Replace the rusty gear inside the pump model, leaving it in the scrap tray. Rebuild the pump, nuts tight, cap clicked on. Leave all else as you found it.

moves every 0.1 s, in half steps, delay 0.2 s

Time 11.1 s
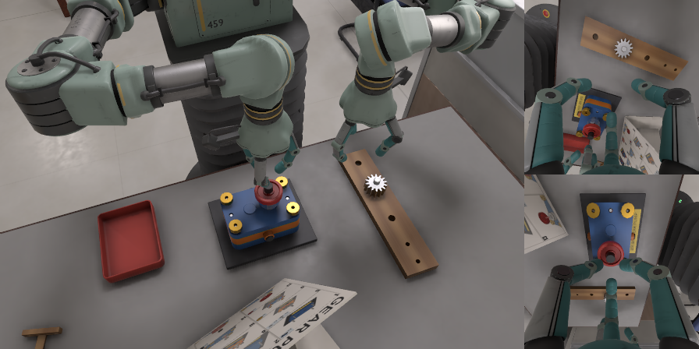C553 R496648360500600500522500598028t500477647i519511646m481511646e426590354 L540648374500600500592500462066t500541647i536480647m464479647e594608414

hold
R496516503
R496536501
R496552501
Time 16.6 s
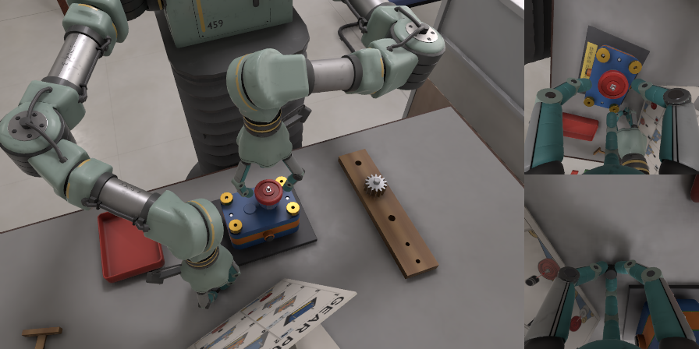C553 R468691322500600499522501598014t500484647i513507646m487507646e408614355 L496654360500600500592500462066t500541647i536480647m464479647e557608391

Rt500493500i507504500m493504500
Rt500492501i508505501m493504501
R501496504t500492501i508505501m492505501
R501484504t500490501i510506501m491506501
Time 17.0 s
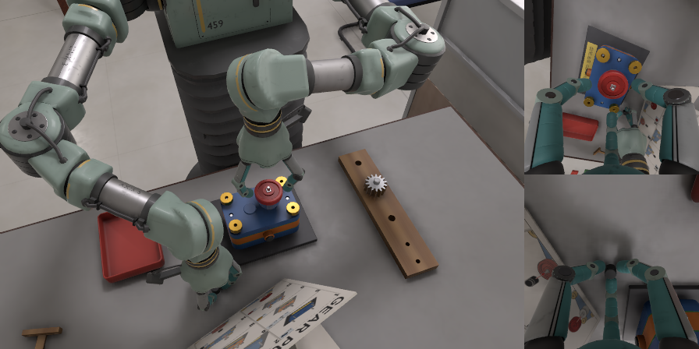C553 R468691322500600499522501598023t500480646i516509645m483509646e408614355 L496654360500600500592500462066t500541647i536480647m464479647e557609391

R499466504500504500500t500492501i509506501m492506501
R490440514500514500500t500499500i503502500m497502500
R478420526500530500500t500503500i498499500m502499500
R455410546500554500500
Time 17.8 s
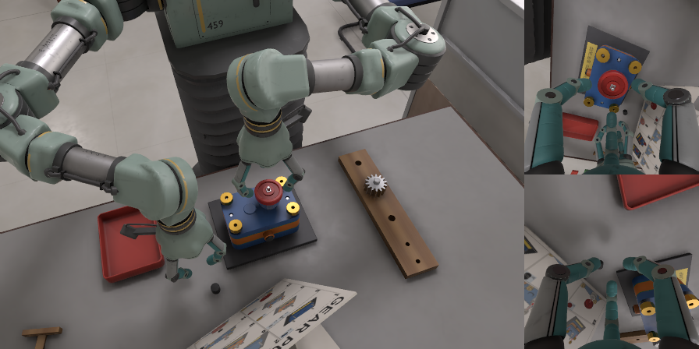C553 R459672331500600499556501583038t500473647i524514647m476514647e396606358 L496654360500600500592500462066t500541647i536480647m464479647e557608391

R450462551502562500500
R464474538502548502500
R474482529502534502500
R487488518500520502500
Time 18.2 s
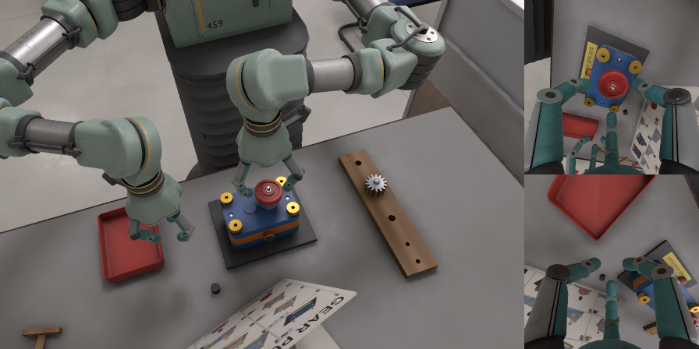C553 R448664341501600499587500550037t500473647i523514646m477513647e382603363 L496654360500600500592500462066t500541647i536480647m464479647e557609391

R493494509500508500500
hold
hold
hold
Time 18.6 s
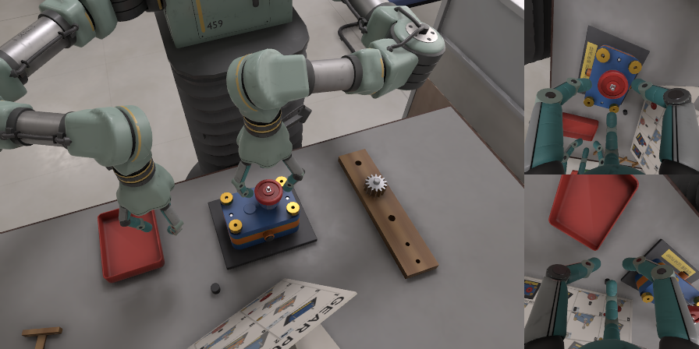C553 R445662344500600499592500539037t500473647i523514646m477513647e378603365 L496654360500600500592500462066t500541647i536480647m464479647e557609391

hold
hold
R503496504
R505496503 L503498504
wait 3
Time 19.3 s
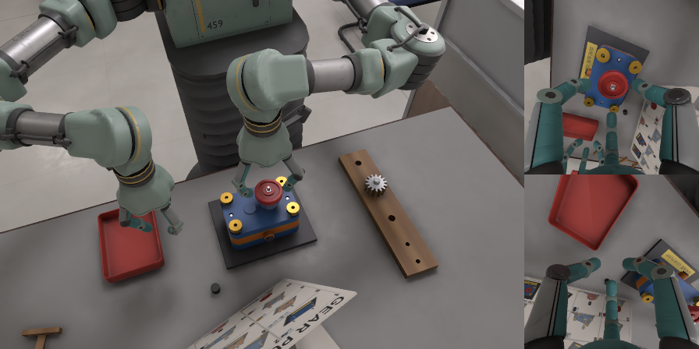C553 R446662344500600500592500539037t500473647i523514646m477513647e379603365 L496654360500600500592500462066t500541647i536480647m464479647e557609391

L502512502
L504524501
L504534501
L504530501
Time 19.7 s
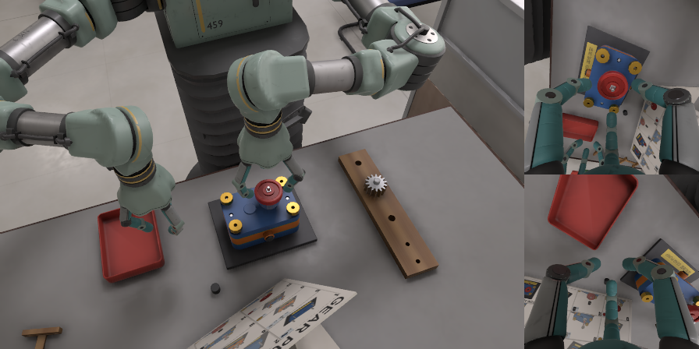C553 R446662344500600499592500539037t500473647i523514646m477513647e379603365 L496655360500600500592500462066t500541647i536480647m464479647e558609391

L502526502
L502518502t500496500i496502500m504502500
L503510504t500490500i495503500m509505500
Lt500495500m505503500
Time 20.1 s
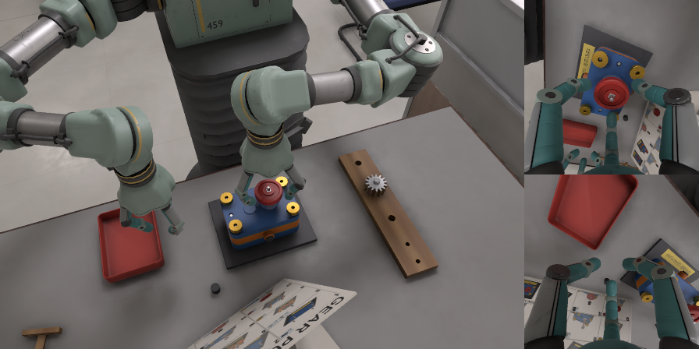C553 R446662344500600499592500539037t500473647i523514646m477513647e379603365 L496661360500600500592500462066t500541647i536480647m464479647e558613392

Lt500495500i495503500m505503500
Lt500497500i495503500m501500500
Lt500493498i492504497m509505497
L500498502t500488496i486508494m517510494
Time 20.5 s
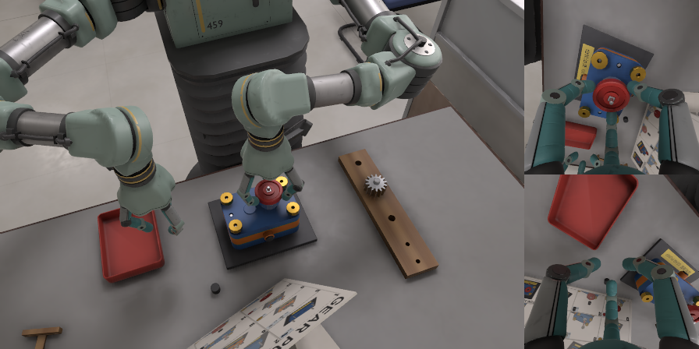C553 R446662344500600499592500539037t500473647i523514646m477513647e379603365 L497662360500600500592500462053t500534647i530483647m470483647e558614392

Lt500483494i480511491m522513490
L500494502
L501478504m521512491
L501460504
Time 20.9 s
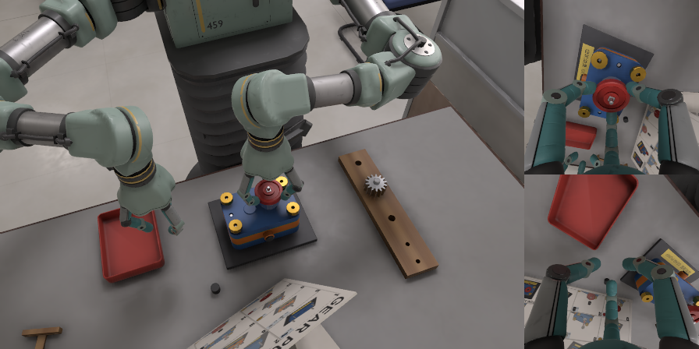C553 R446662344500600499592500539037t500473647i523514646m477513647e379603365 L496662360500600500592500462049t500532646i528484646m472484646e558614392

L501450504
L500454502
L500470502
hold
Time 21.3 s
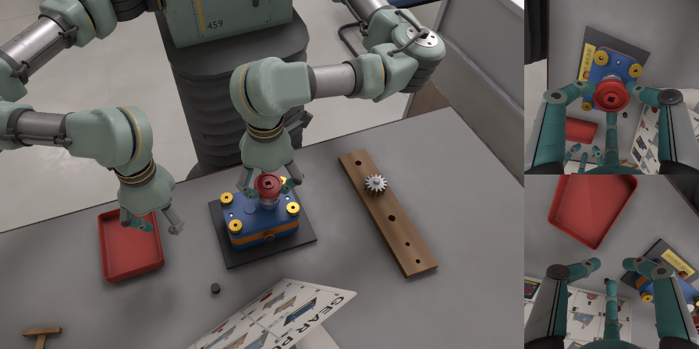C553 R446662344500600499592500539037t500473647i523514646m477513647e379603365 L496656360500600500592500462049t500532646i528484646m472484646e558611391

hold
hold
R517496505 L519494505
R537496506t500501500i500499500m501500500 L542494507
R566498507t500505498i495497498m506497498 L577496512
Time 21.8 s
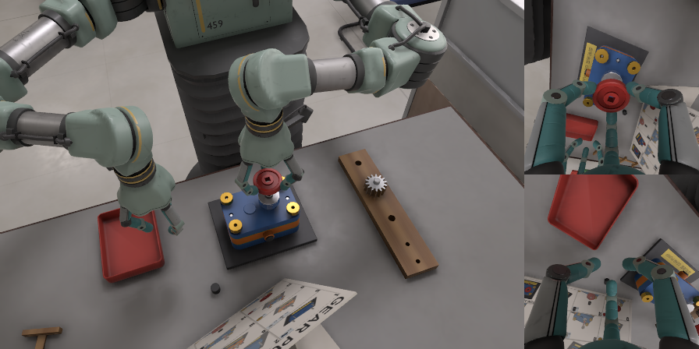C553 R446662344500600499592500539037t500473647i523514646m477513647e379603365 L496654360500600500592500462049t500532646i528484646m472484646e558608391

R590498506t500501500i500499500m501500500 L604502515
R605498507t500505498i494497498m506496498 L627512518
R607498509t500499501i501501501m498501501 L641524520e606522568
R595498511 L648534523
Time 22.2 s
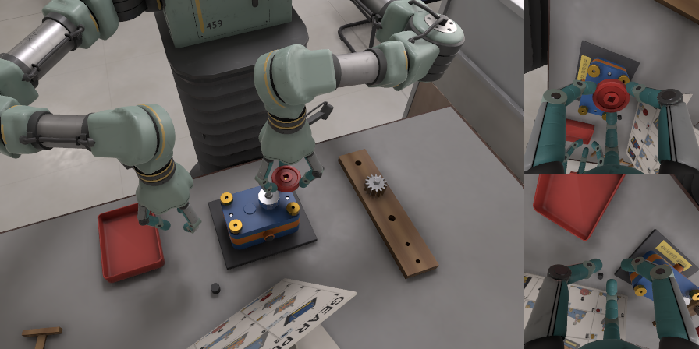C553 R456662345500600500592500539031t500476646i521512646m480512646e388604361 L508654361500600500592500462049t500532646i528484646m472484646e568608395

R581498509 L648538523
R560498506 L646540523
R543498503 L645542521
R523498502 L645544519
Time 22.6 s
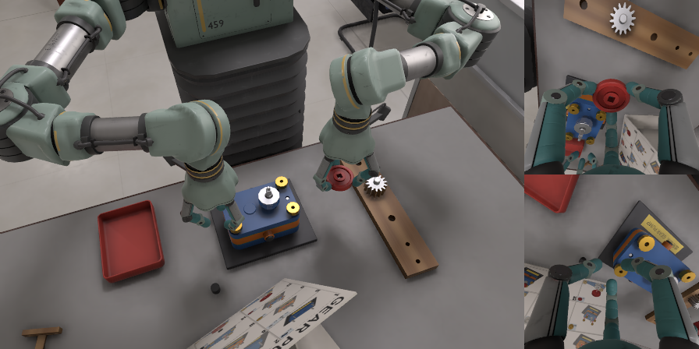C553 R474662346500600500592501539033t500476647i521512646m479512646e404604355 L535659364500600500592500462049t500532646i528484646m472484646e588611409

L643548519
L639554518
L631558519
L616560517
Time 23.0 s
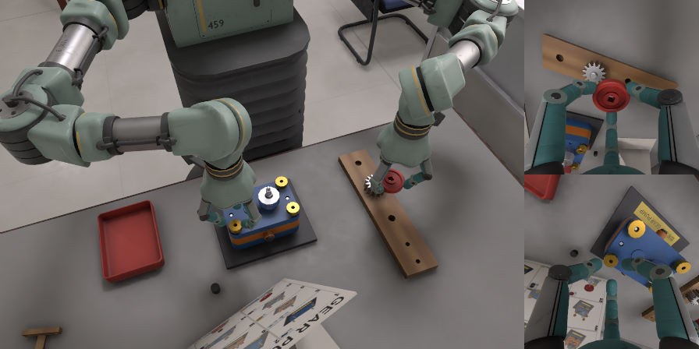C553 R480662346500600500592500539033t500475647i521513646m479512647e410605354 L562668367500600500592500462049t500532646i528484646m472484646e602614425

L598558514
L567558511
L542552507
L517542503
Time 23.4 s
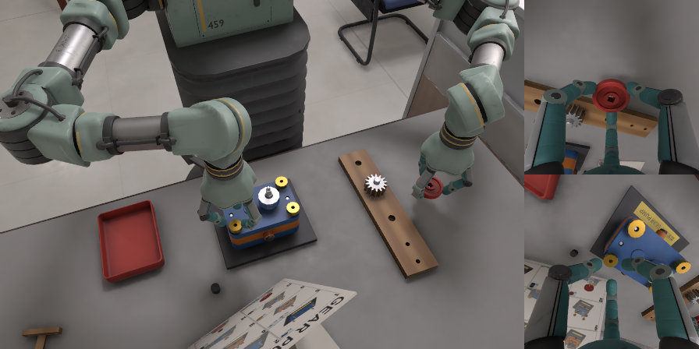C553 R480662346500600499592500539033t500475647i521513646m479512647e410605354 L584680370500600500592500462049t500532646i528484646m472484646e608618437

L504528501
L498518500
L498512500
L498506500t500484494i482511493
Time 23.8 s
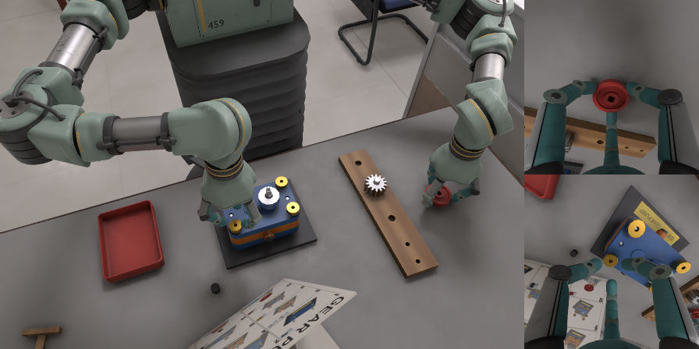C553 R480662346500600499592500539033t500475647i521513646m479512647e410605354 L590689371500600500592500462049t500532646i528484646m472484646e608622439

L498500502498500500500t500488496i486508495m516509494
L498498502t500496499i495503499m505503499
Lt500501500i500499500m499500500
Lt500502500i502499500m498499500
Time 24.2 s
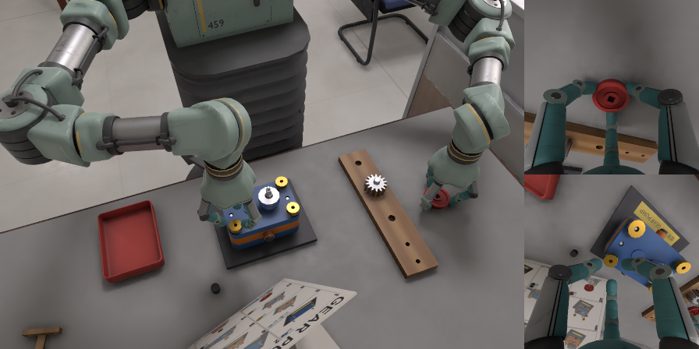C553 R480662346500600499592500539033t500475647i521513646m479512647e410605354 L590691371500600500592500462049t500532646i528484646m472484646e608623439

Lt500503500i503498500m498499500
Lt500504500i504498500m497498500
L496494503t500507500i507496500m494496500
L496480503i507496500m493496500
L494462501t500495500i498501501m503502500
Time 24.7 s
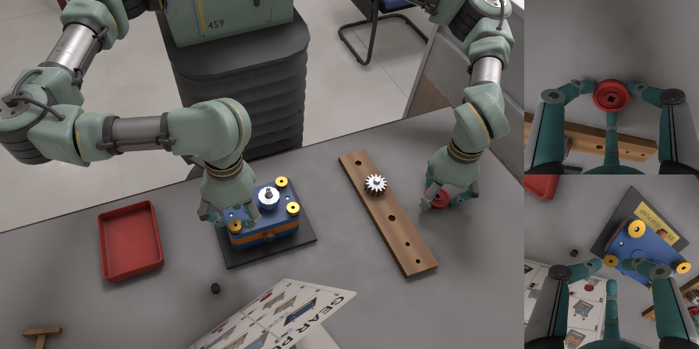C553 R480662346500600499592500539033t500475647i521513646m479512647e410605354 L590691371500600499592500462055t500536646i531482646m469482646e608623439

L476438500500508500500t500488500i491505501m510506500
L451422500500518500500t500488500
L415418502500530500500t500495500i489506500m510506500
L387422502502540500500t500495500i495503500m504502500
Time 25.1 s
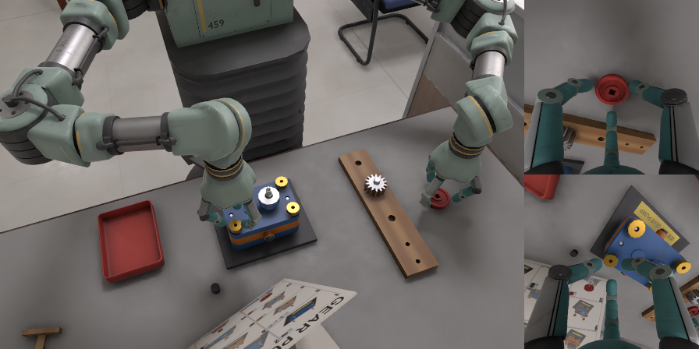C553 R480662346500600499592500539033t500475647i521513646m479512647e410605354 L589685371500600499592500461056t500534647i533481647m468482647e609620439

L367434502502548500500i495503500m504502500
L358440501500550500500t500495499i495503498m505503498
L356448501500550500500t500499500i498501500m502501500
L356452501500550500500
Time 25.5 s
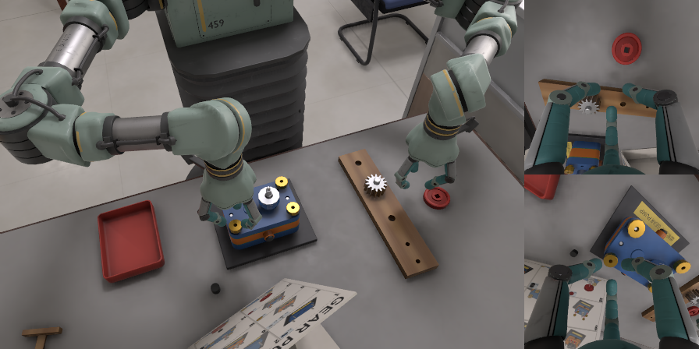C553 R480662346500600499592500539033t500475647i521513646m479512647e410605354 L570671371500600499580500440037t500526646i524486647m477487647e607613432

L354456500500552500500
L354458501500554502500
L354462501502552502500e413486413
L356466501502552500500e403484415
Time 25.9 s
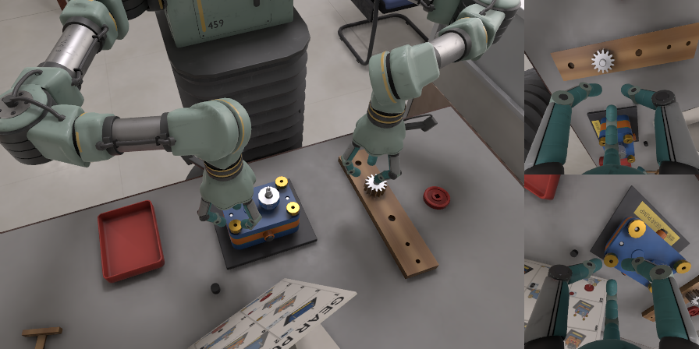C553 R480662346500600499592500539033t500475647i521513646m479512647e410605354 L544663371500600499557499418034t500525646i522487647m479488646e597609417

L362470500500548500500
L377478502500544500500
L405502503500534502500
L436524502500524502500
